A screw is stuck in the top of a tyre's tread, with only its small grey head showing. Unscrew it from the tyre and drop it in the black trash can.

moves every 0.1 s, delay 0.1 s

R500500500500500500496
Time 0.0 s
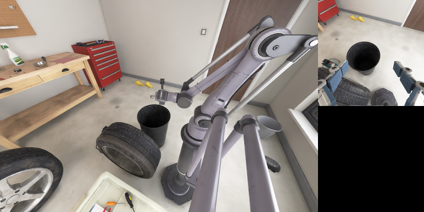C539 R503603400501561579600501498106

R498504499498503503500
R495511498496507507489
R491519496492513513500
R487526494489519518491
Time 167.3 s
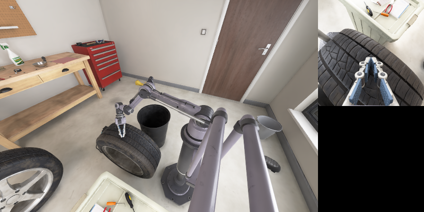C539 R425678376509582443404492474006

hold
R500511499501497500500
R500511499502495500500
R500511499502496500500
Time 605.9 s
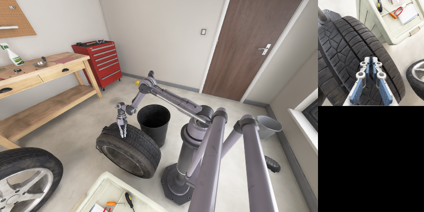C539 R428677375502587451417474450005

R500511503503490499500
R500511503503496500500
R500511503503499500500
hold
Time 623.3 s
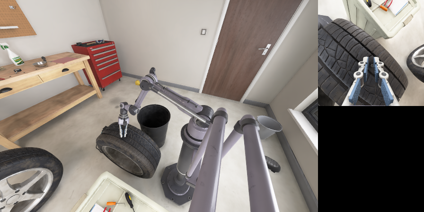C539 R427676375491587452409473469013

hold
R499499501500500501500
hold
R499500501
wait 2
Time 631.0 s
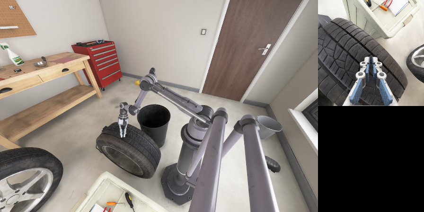C539 R427676375491587452409473468006

R500506502
hold
R501504502
hold
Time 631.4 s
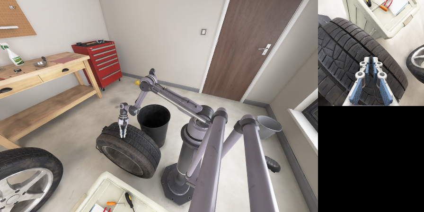C539 R427677375491587452409473468007

hold
R500500502
R500498501
R501497501
hold
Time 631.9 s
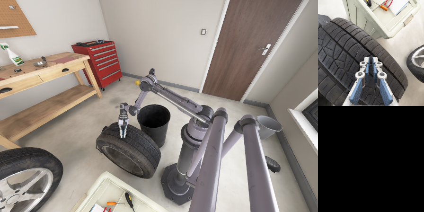C539 R427677375491587452409473468007

R500500501
R500502501
R500504502
R500506502
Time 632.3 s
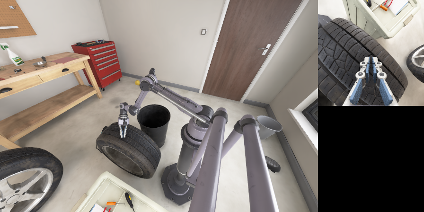C539 R427677375491587452409473468007

R501506502
hold
hold
hold
R500506502501500499493
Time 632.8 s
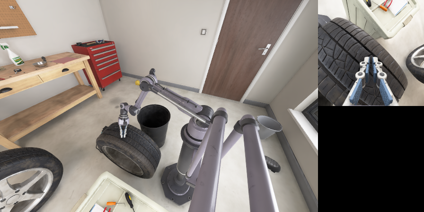C539 R427677375490587451409472468007

R500507502
R500509502
hold
hold
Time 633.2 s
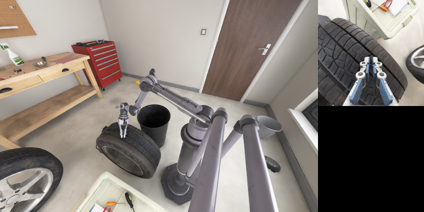C539 R427677375491587451409472468006

hold
R502510502503493499500
R503511502504485498500
R503511502504482497500
R503510503504481497500
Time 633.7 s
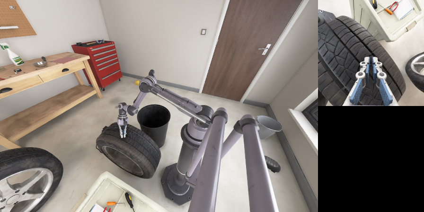C539 R427678375498587451415473455005

R501507506504482498500
R500506506504483499500
R499506506503490500500
R499506506
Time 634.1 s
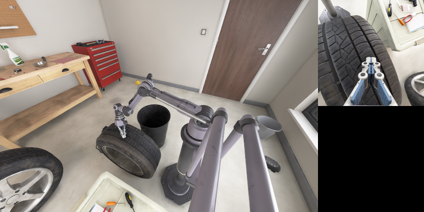C539 R428678375513588455429477434000

hold
R500500500500500500500
hold
hold
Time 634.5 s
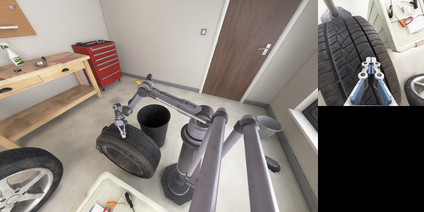C539 R428678375514588454429476433000

hold
hold
R500496500500500500513
R500492500500501500500
R500493500500508501500
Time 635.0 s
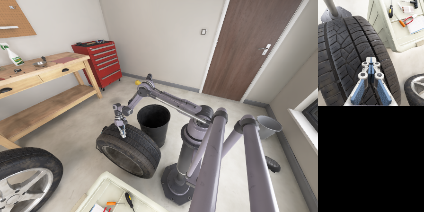C539 R428678375514588454429476433000

R499495501499515502500
R499497501499518501500
R499499501499518501500
R498501500499518502500
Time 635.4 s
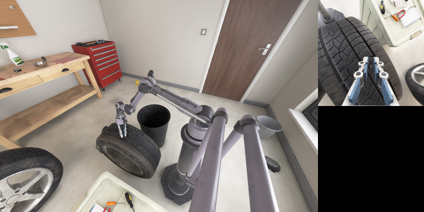C539 R428675375504588452418475448013

R499502501500517502500
R500502501500510501500
R499502500
R499502500
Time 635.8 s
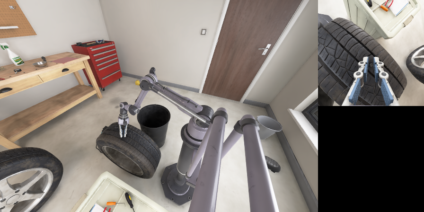C539 R427676375491587452409473468013

R500501500500500500500
hold
hold
R500500500500500500495
hold
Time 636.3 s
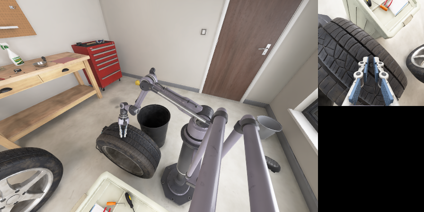C539 R427676375490587452409473468013

hold
hold
hold
R500501500
R500503500
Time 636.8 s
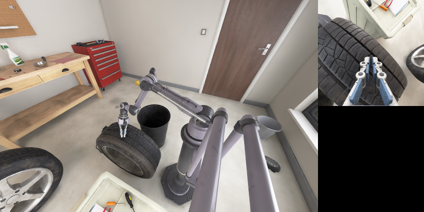C539 R427677375490587452409473468006

R501505501
R501506502
hold
hold
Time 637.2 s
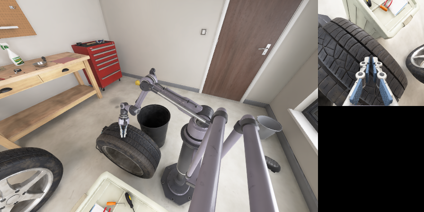C539 R427677375490587451410472468007

R500507501
R499509501501500499493
R499510501
hold
hold
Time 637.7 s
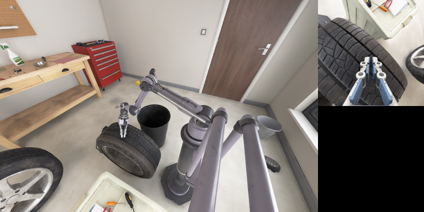C539 R427677375490586451410472468005

hold
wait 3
R501510501503493498500
R502511501504485498500
R502511502504482498500
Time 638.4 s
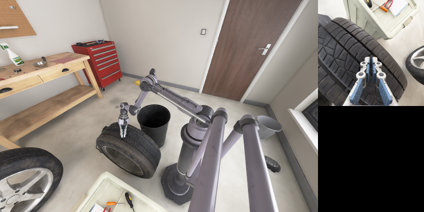C539 R427677375492587451411472464005

R502511502503481497500
R501512501503481497500
R500512501504483498500
R500511501503489499500
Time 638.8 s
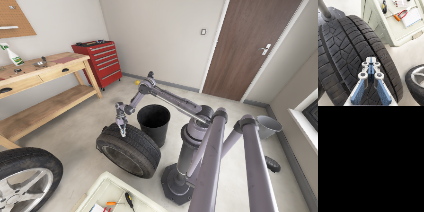C539 R427677376506588453422475443000

hold
hold
R500506500502500500510
R500502500502500500507
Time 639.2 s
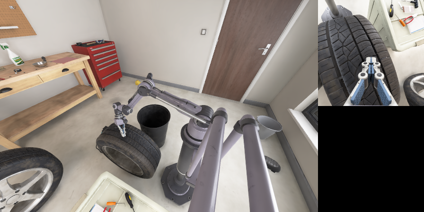C539 R427677376513588455430476433000

R500500500
R499498499500502500500
R500497499499508501500
R500497499499515501500
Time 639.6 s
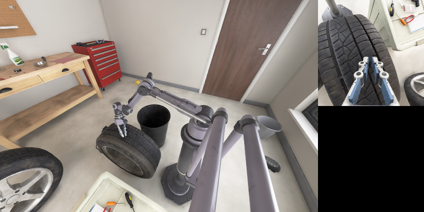C539 R427676376513589456429477433013

R499498498499518501500
R499499498498518501500
R500500499498518502500
R500500499498517502500
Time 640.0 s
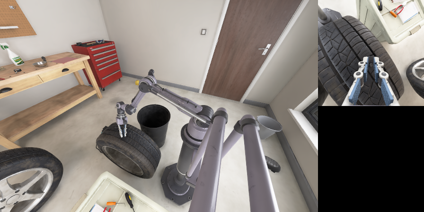C539 R427676375502588453417475450013

R499501499499511501500
R499502500
R500502500
hold
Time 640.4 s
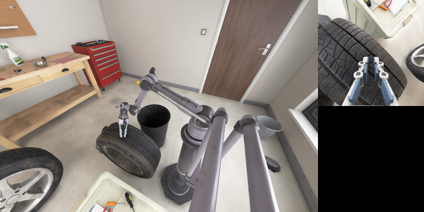C539 R427676375490587452409473469013

hold
hold
R501500500501497505500
R501500501501495510500
R501500501501497508500
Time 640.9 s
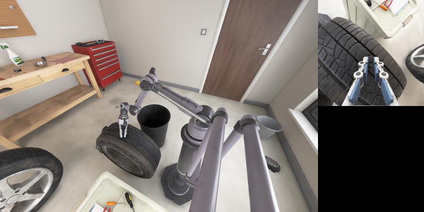C539 R427676375490587452410472468013

hold
hold
hold
R500500500500500500495
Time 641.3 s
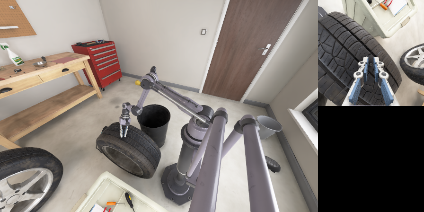C539 R427676375484587453414464464013

R500500499
hold
hold
R500501500
R500503500
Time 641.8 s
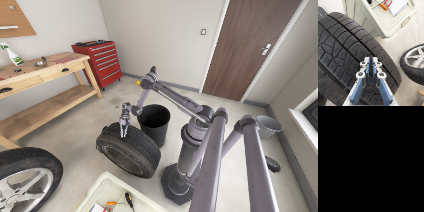C539 R427676375484587453414464464006

R499505500
R499506501
R499506502
hold
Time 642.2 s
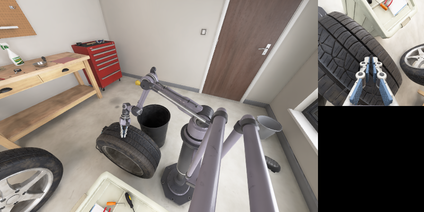C539 R427677375484586452414464464006

hold
R499502501
R500499500
R500498499
R499498499
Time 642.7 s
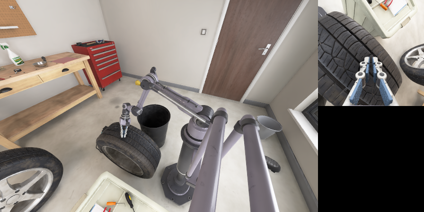C539 R428677375484587453414464464006

R499500500
R498503500
R498505501
R498506502
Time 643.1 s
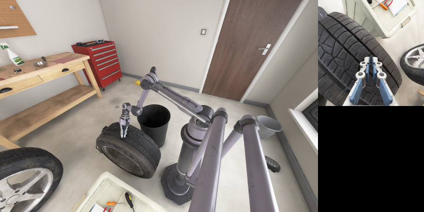C539 R427677375484587453414464464006

R499507502
hold
hold
hold
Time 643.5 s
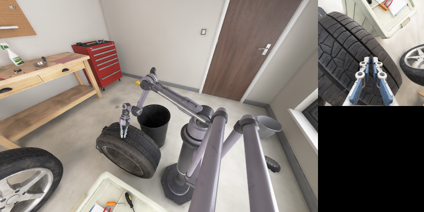C539 R427678375484586452414464464008

R500501502
R500497501
R500496501
hold
R499500501
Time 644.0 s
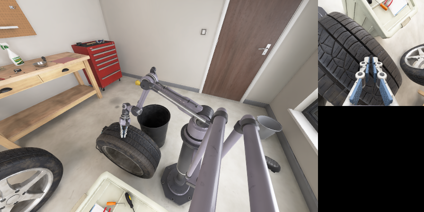C539 R427677375484587453414464464007

R499503501
R499505502
R498506502
R498506502
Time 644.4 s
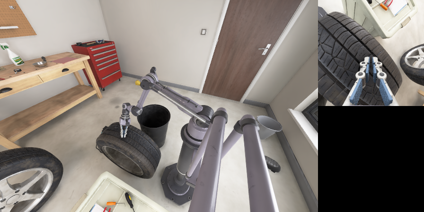C539 R427677375484587453414464464006

hold
hold
hold
R500508502501500499495
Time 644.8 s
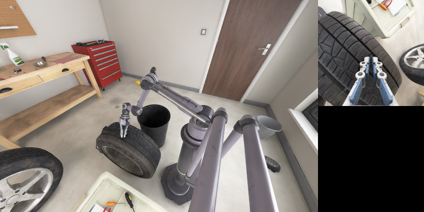C539 R427677375483586452414463464007

R499508501
R498508502
hold
R499510502
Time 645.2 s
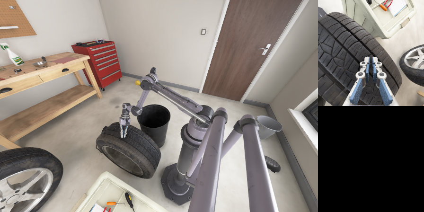C539 R427677375484586452414464464006

hold
hold
R499500501501500500500
hold
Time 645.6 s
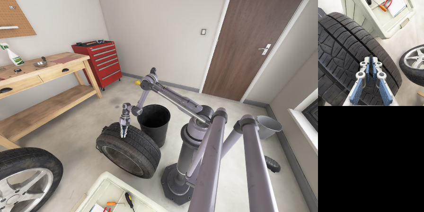C539 R427677375483586451414463464006

hold
hold
hold
R500501500500500500510
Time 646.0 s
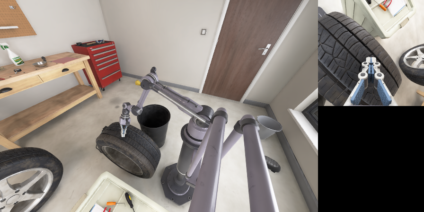C539 R427677376483586452414463464000

R501500500500500500507
R501499499501500499500
R501499498
R501500498
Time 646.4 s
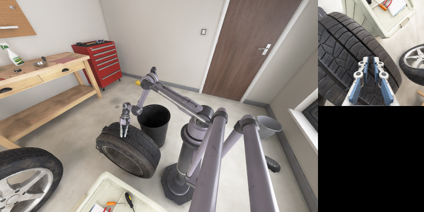C539 R427676375483586452414464464013

R500501499
R500501500
hold
hold
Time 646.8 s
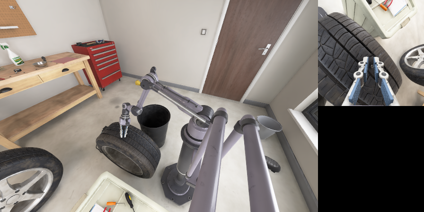C539 R427677375484586452414464464013

R499499501
R499498501
R498498501
R497499500
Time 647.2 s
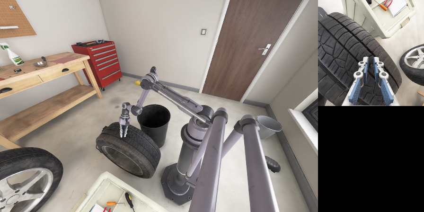C539 R427676375484586452414464464013

R498501500
R499502500
hold
hold
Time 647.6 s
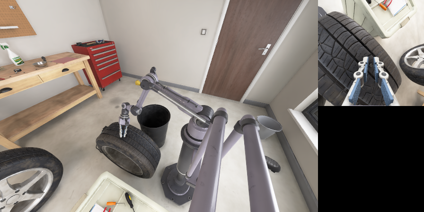C539 R426676375484586452414464464013

hold
R501498501
R501497501
hold
R500501500
